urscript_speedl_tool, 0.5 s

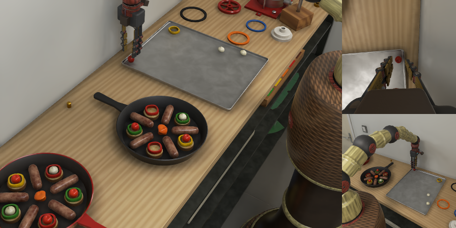R -72 1158 1584, 0 100 -1, -84 0 54, 40. Base. Camera 1226, 5 68 73, 100 -7 0

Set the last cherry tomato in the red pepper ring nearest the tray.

speedl(in_tool([-0.003, -0.006, 0.057, 0.00, 0.00, 0.00]), a=5)
rq_move(177)
set_base([0.000, 0.000, 0.000])
